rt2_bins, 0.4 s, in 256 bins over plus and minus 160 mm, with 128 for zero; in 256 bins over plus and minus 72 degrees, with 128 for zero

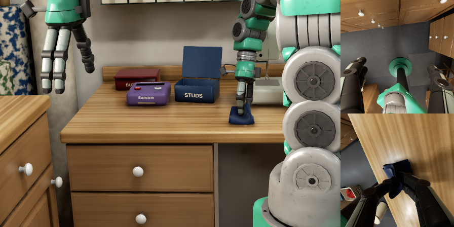R 731 -81 35, -23 26 -94, 63 -70 -34, 0, tips 0 -8 147, 12 5 148, -12 6 147. L 335 536 310, 0 0 -100, 75 -67 0, 126, tips 0 75 145, 12 -74 147, -12 -74 147. Camera -598 789 530, 86 -41 -30, -44 -90 -4

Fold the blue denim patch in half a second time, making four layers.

0 132 124 128 128 128 128 255 128 128 128 128 128 128 128 128 128 128 128 128 128 128 128 0 128 128 128 128 128 128 128 128 128
